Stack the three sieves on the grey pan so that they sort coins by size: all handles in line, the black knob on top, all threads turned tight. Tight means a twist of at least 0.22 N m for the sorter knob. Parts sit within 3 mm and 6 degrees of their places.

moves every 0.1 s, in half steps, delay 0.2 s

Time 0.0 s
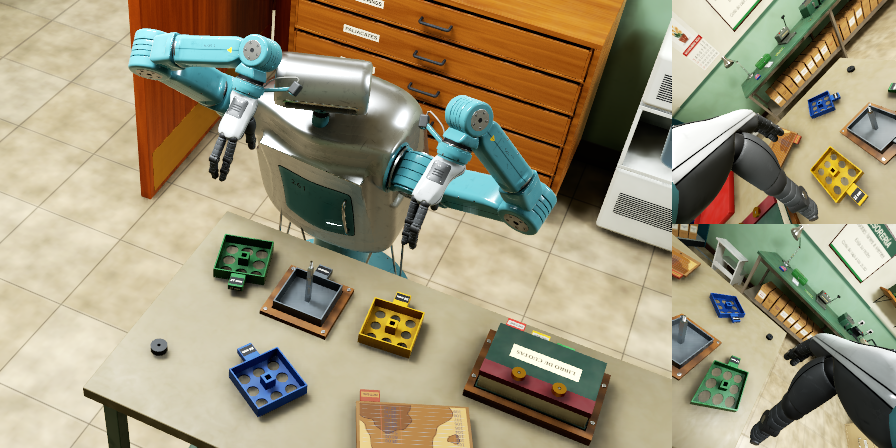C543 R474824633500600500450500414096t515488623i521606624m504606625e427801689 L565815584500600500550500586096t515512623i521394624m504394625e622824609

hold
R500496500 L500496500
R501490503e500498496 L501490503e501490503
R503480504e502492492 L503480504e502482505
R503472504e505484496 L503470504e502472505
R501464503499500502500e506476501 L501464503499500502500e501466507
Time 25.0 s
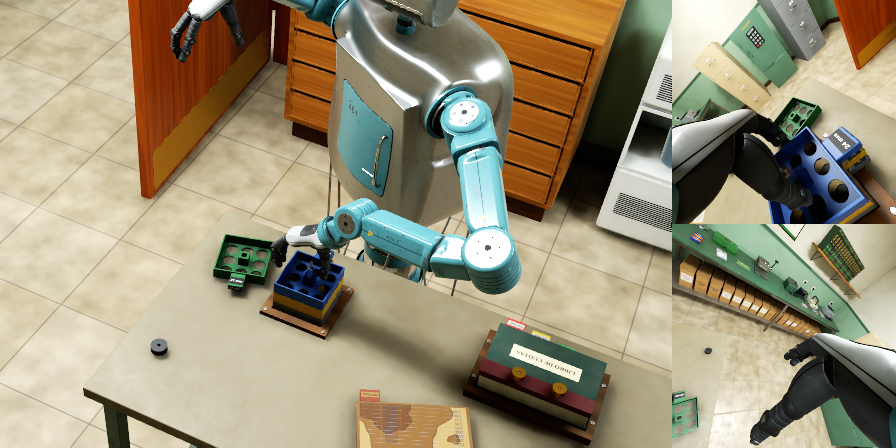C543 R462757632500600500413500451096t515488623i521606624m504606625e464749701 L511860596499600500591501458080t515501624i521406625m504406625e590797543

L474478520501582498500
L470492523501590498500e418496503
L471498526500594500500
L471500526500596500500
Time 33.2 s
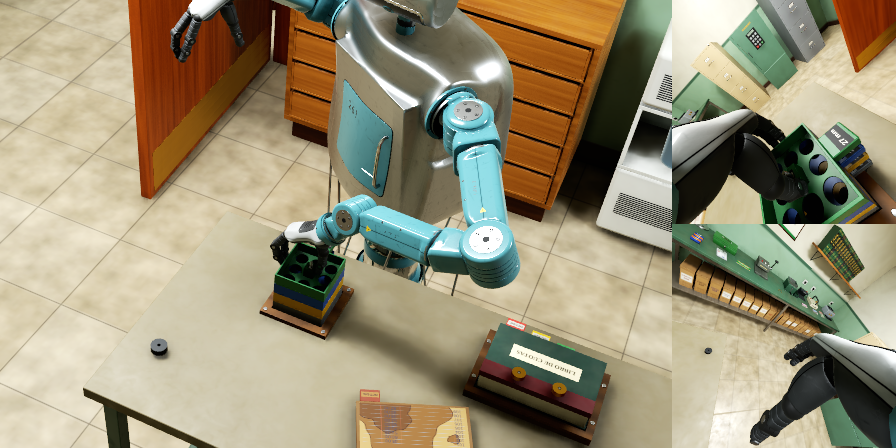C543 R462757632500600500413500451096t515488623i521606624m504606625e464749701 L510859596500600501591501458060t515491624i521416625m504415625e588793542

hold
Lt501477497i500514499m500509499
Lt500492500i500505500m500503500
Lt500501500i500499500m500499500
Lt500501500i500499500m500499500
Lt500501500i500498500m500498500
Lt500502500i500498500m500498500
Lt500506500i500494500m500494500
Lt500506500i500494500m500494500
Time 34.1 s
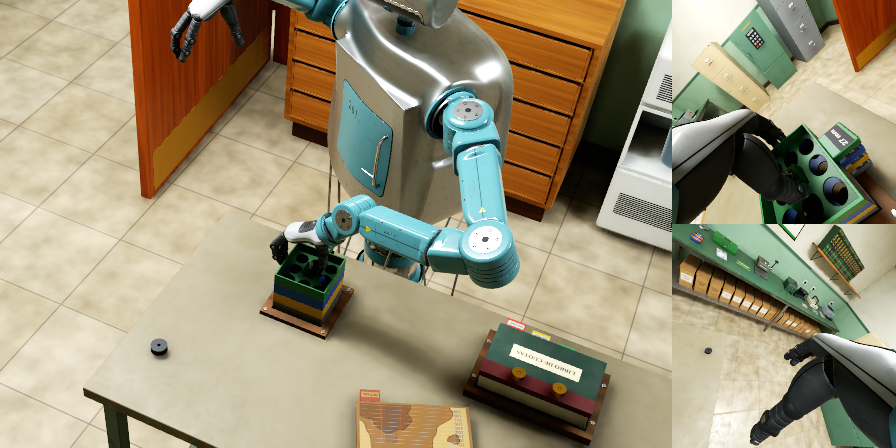C543 R462757632500600500413500451096t515488623i521606624m504606625e464749701 L510859596500600501591501458065t515493624i521413625m504413625e588793542

Lt500504500i500497500m500497500
Lt500501500
L500498500
L500484500
L498466499t500497500i500502500m500503500
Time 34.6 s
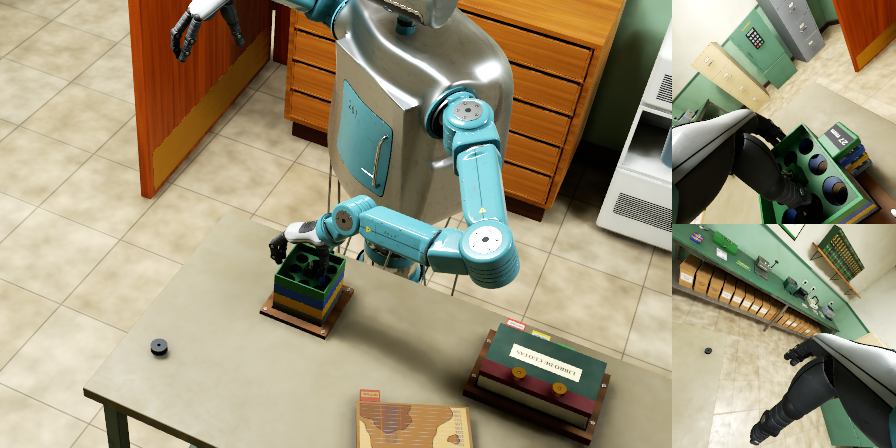C543 R462757632500600500413500451096t515488623i521606624m504606625e464749701 L510859596500600501591501458076t515499624i521408626m504408625e588793542

L489456495500498500500t500492500i500508500m500508500
L477454488500494500500t500488500i500511500m500512500e487474498
L451470473500488500500t500497500i500501500m500501500
L423488456500482500500t501488499i500507499m500504499
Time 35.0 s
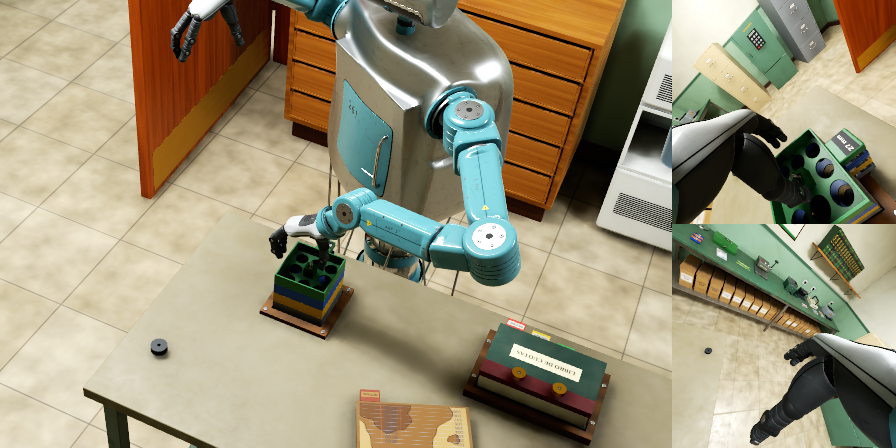C543 R462757632500600500413500451096t515488623i521606624m504606625e464749701 L510853596500600501591501459070t515496624i521411626m504411625e588791542

L404498446500476500500t500498500i500504500m500503500
L398502441498474499500t500497500
L396508440497474501500t500492500i500506500m500504500
L396516440499474502500t499500500i500501500m501500500e425504516
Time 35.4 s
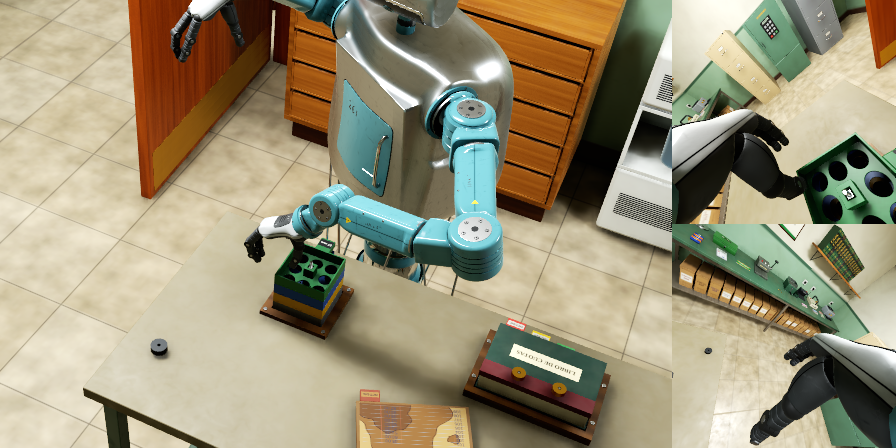C543 R462757632500600500413500451096t515488623i521606624m504606625e464749701 L495849588500600502596501471051t516485624i521420625m504418625e579789542

L394534439499472502500t500501500i500499500m501500500
L394550439497472501500
L394562439497472501500
L396566440497474501500
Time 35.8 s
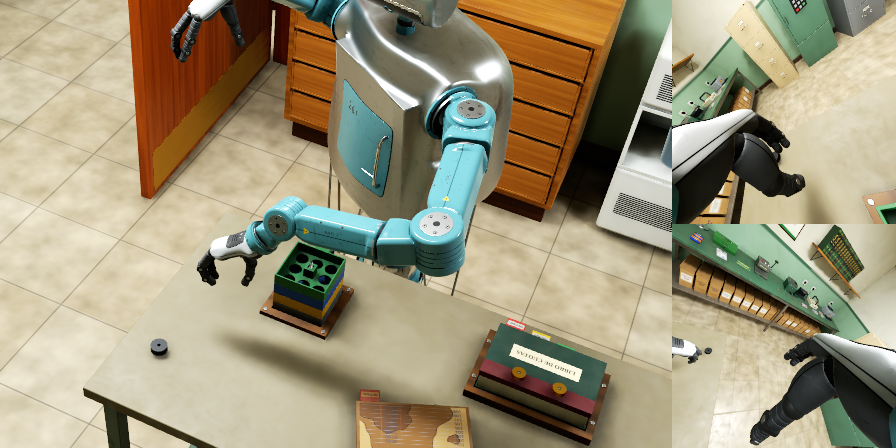C543 R462757632500600500413500451096t515488623i521606624m504606625e464749701 L472853575500600501600500490047t515484624i521422625m504420625e563791546

L405564445499476502500m499500500
L416560453497478501500
L443546466497484501500
L469528482
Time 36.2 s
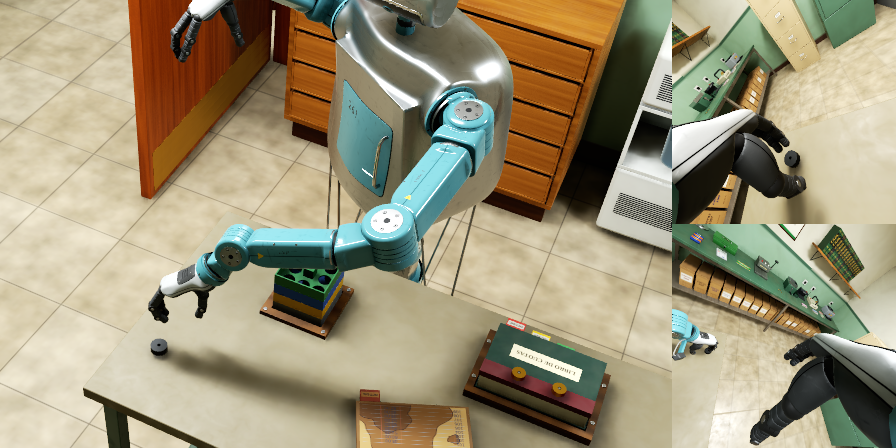C543 R462757632500600500413500451096t515488623i521606624m504606625e464749701 L450866562501600501600499509050t515485624i521421625m504420625e544799556

L488514492
L497506496499498502500
hold
L500502500
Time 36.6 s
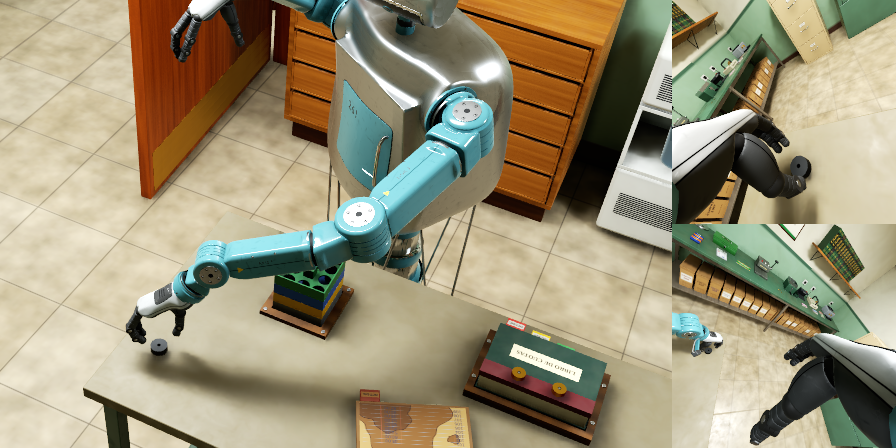C543 R462757632500600500413500451096t515488623i521606624m504606625e464749701 L442873558501600500599499516050t515485624i521421625m504420625e535804565

hold
hold
L500518500e494502508
L500536500t500499500i500501500
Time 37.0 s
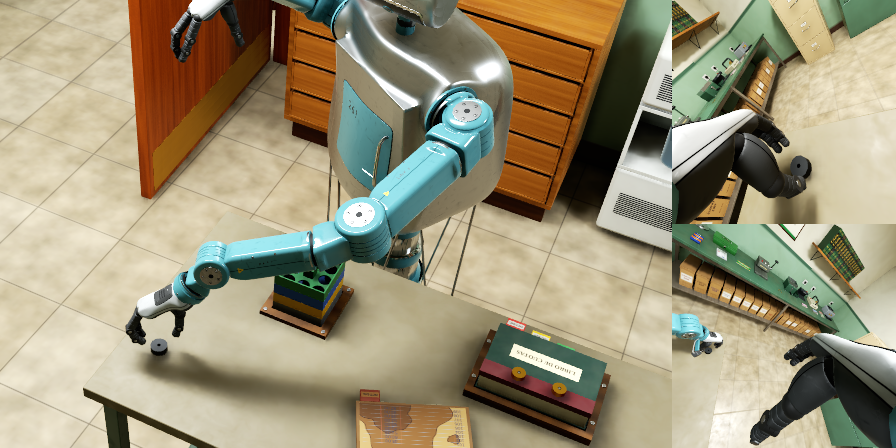C543 R462757632500600500413500451096t515488623i521606624m504606625e464749701 L442873558500600500599500517050t515485624i521421625m504420625e535804565

L500538500m500501500
L500532500t500497500i500503500m500503500
L498520499i500502500m500501500
L500512500t500493499i500504499m500502499
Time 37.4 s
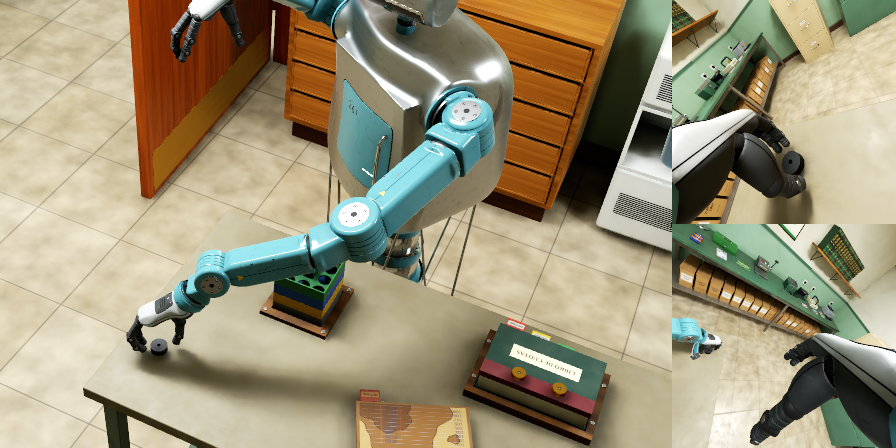C543 R462757632500600500413501451096t515488623i521606624m504606625e464749701 L442879557500600500599500517049t515485624i521422625m504421625e534806567

L500504500t500496500i500504500m500505500
Lt500492500i500509500m500510500
Lt500490500i500511500m500511500
Lt500490500i500512500m500512500
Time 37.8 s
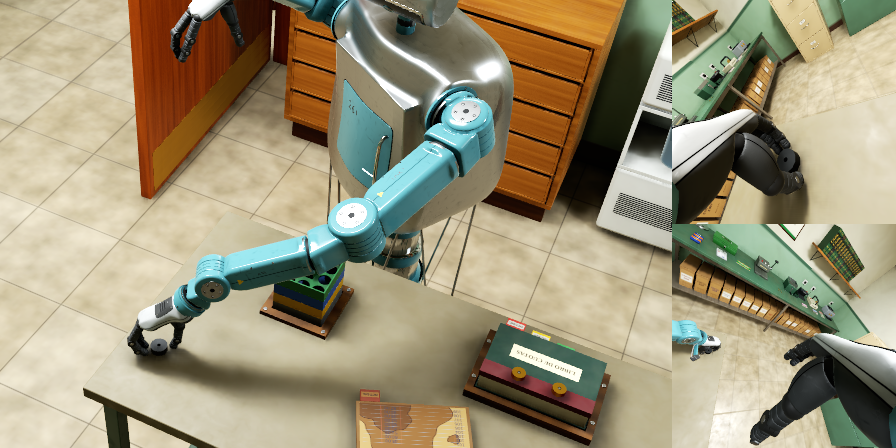C543 R462757632500600500413500451096t515488623i521606624m504606625e464749701 L442882557500600500599500517039t515479624i521426625m504425625e533808569

Lt500498500i500502500m500504500
Lt500497499i500501499m500499499
L500502500498500499500t501492497i500502498
L500498500t501490497i500505498m501500499
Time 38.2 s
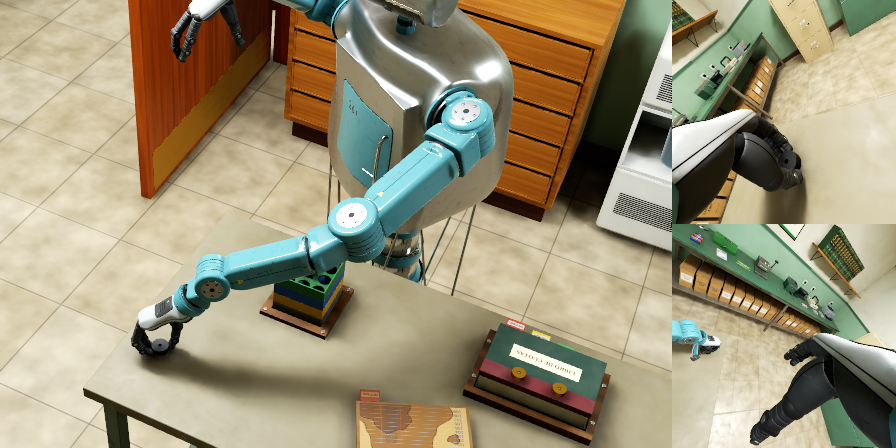C543 R462757632500600500413500451096t515488623i521606624m504606625e464749701 L442881558500600500599500517027t515476625i521433626m504434626e533808569

L502484501m501502499
L505466503500502500500i499507499m500505499
L521434511500510500500m500505499
L544408520502518501500
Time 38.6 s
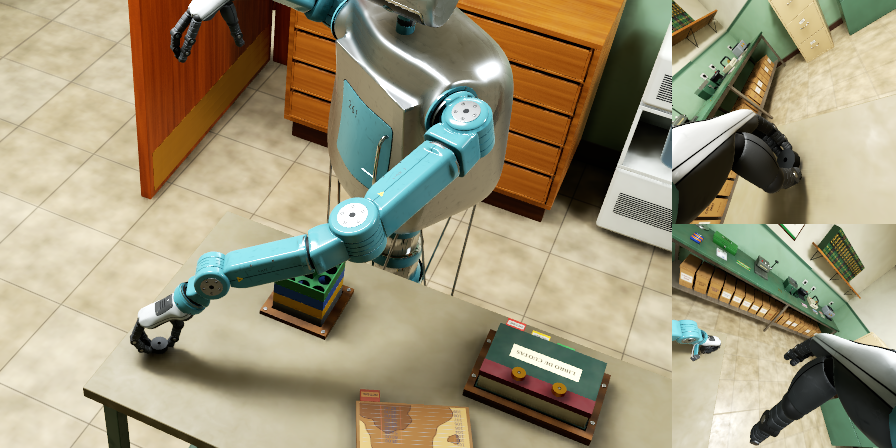C543 R462757632500600500413500451096t515488623i521606624m504606625e464749701 L442879558500600500599500517026t516473624i521432625m504432625e533808568

L573396533502528501500t500491498m500503499e580436422
L595398546500538500500e593436428
L606414552501544498500
L608434553501544498500
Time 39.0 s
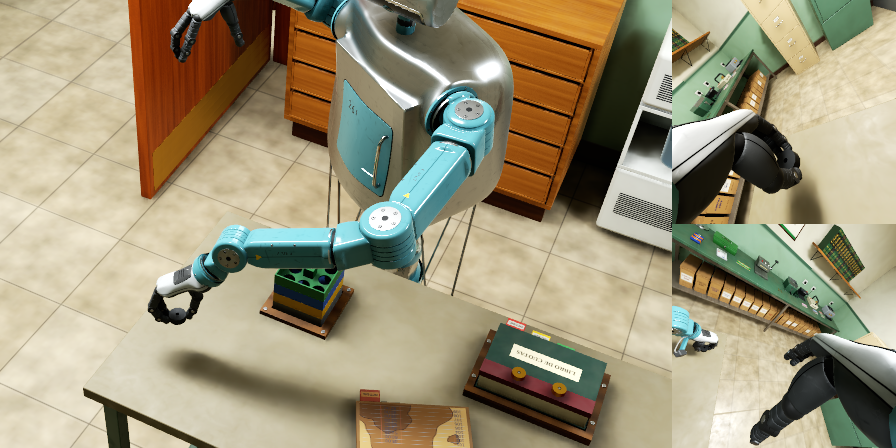C543 R462757632500600500413501451096t515488623i521606624m504606625e464749701 L453860563499600499600501501026t516474624i521433625m504433625e545797555

L608464553501544498500
L610488554501546498500
L607500554502546496500e573494484
L607502554502544496500e569492488
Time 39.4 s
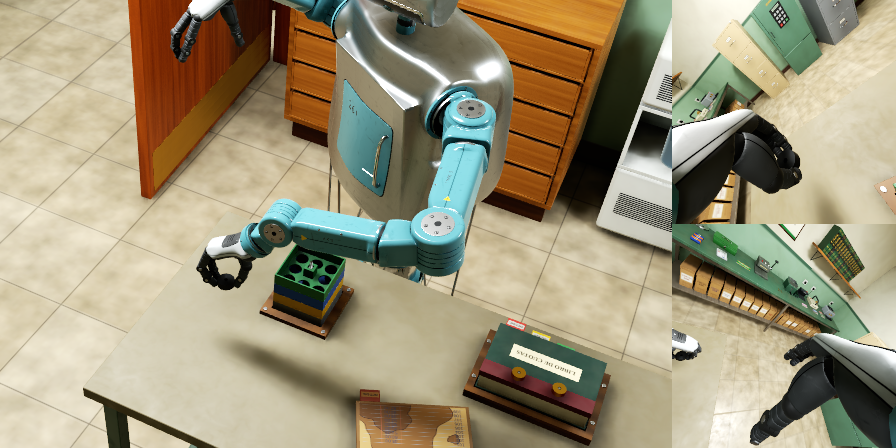C543 R462757632501600500413501451096t515488623i521606624m504606625e464749701 L476849574499600499595500469026t516474624i521433625m504433625e565790545

L608500553503544499500
L606500552503544499500
L599500548501542498500
L586502544501536498500
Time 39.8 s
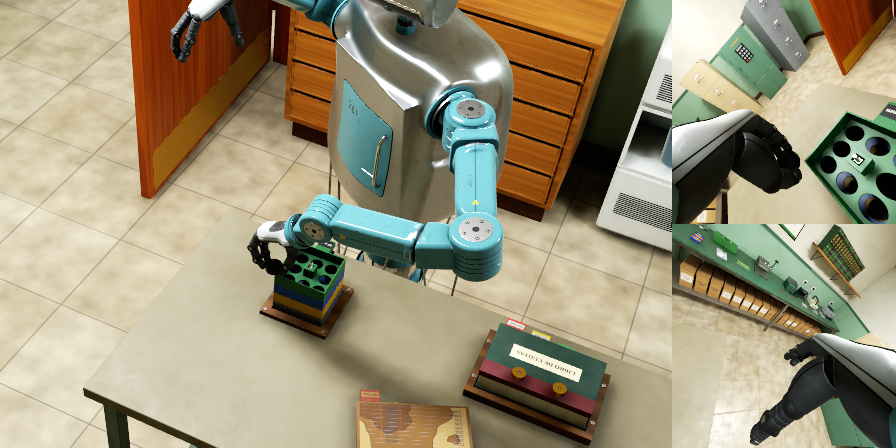C543 R462757632501600500413501451096t515488623i521606624m504606625e464749701 L499849585499600499580500440026t516474624i521433625m504433625e581789542

L557502529501524498500
L529502515501514498500
L511502505
L504502502
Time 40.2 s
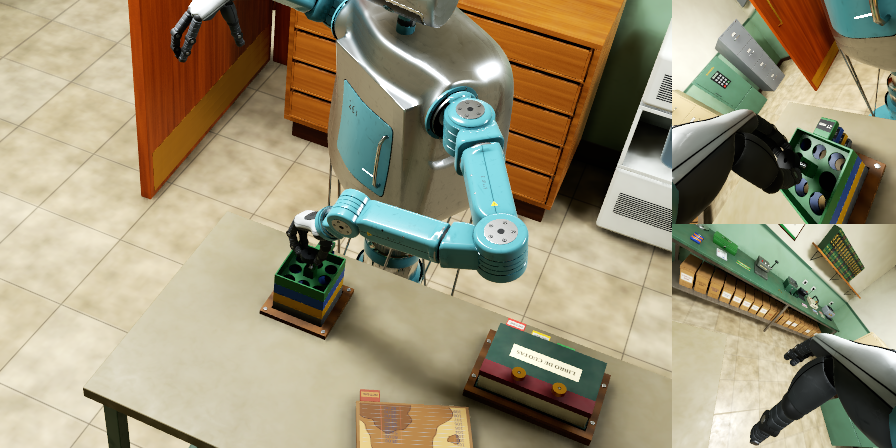C543 R462757632500600500413500451096t515488623i521606624m504606625e464749701 L515849593499600499565500424026t516474624i521433625m504433625e592789542

hold
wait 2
L500504500
L502508501
L502510501
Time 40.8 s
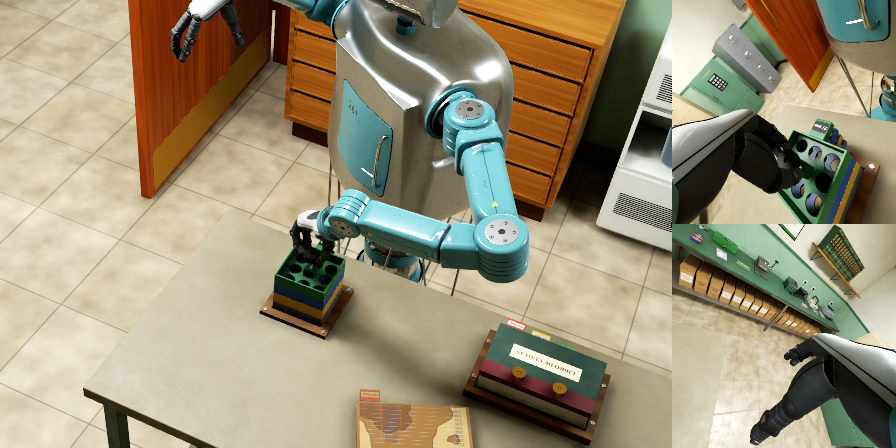C543 R462757632500600500413500451096t515488623i521606624m504606625e464749701 L516849594500600500564500423026t516474624i521433625m504433625e592789542

L500508500
L500508500
L500508500
Lt499491498i500507498
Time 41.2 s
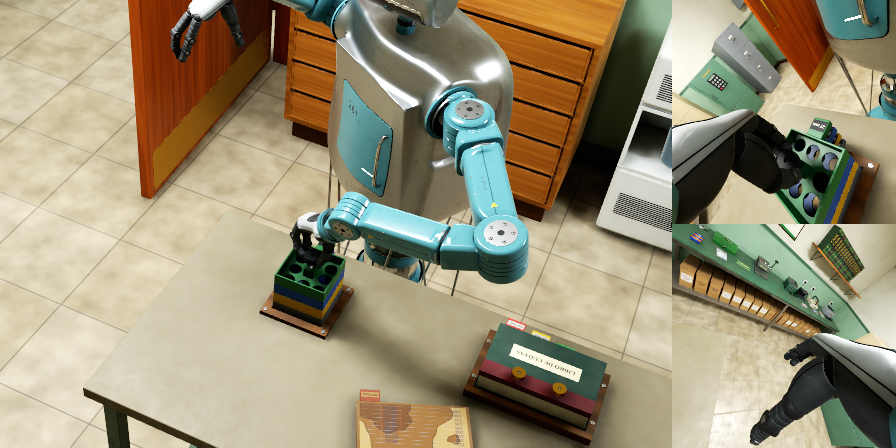C543 R462757632500600500413500451096t515488623i521606624m504606625e464749701 L516851594500600500564500423026t516474624i521433625m504433625e592790542

L500502500
hold
hold
L500506500
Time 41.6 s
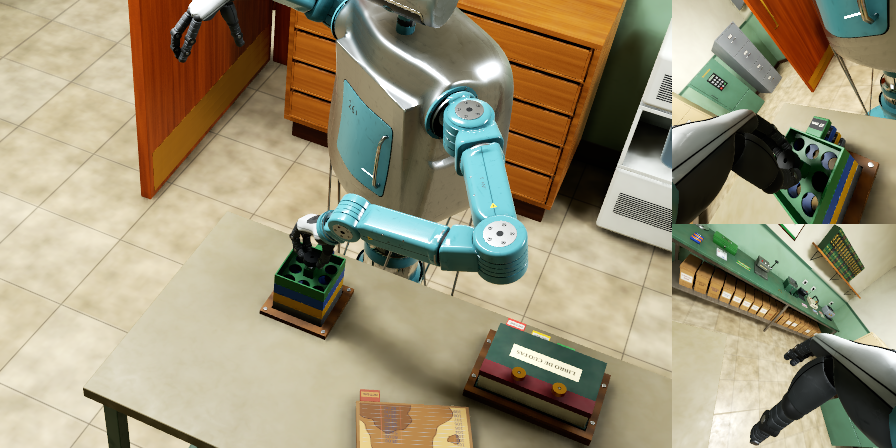C543 R462757632500600500413500451096t515488623i521606624m504606625e464749701 L516852594500600500564500423026t515474624i521434625m504433625e592790542

L500510500
L500510500
L500506500500504500500
L501504498500518500500t502491498
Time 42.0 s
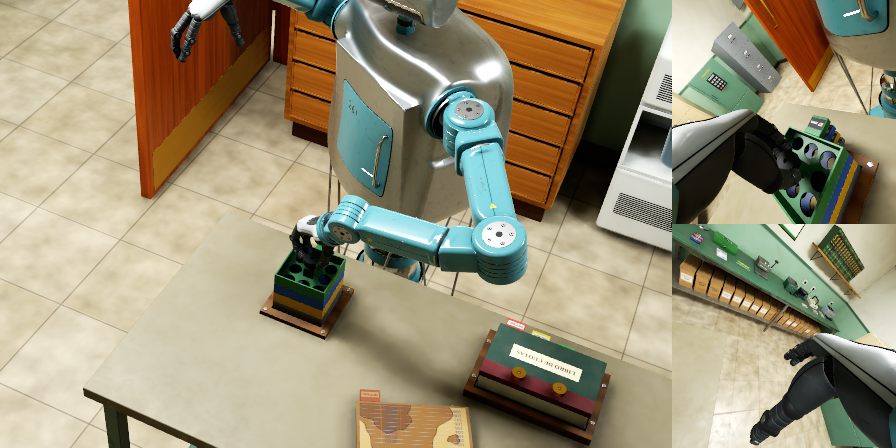C543 R462757632500600500413500451096t515488623i521606624m504606625e464749701 L516853594500600500564500423026t514474624i521434625m504433625e592791542

L501504498500538500500
L501504498501568498500e452500498
L502504496499594497500
L501504498500608500500
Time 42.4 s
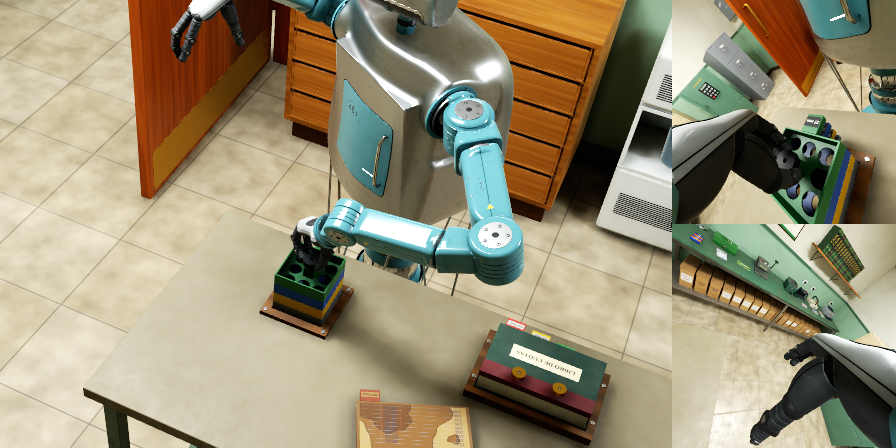C543 R462757632500600500413500451096t515488623i521606624m504606625e464749701 L516854594499600500553500415026t515474624i521434625m504433625e589791542

L501504498500612500500
L499502497500614500500e397506522
L499502497499612497500
L498504499499612497500
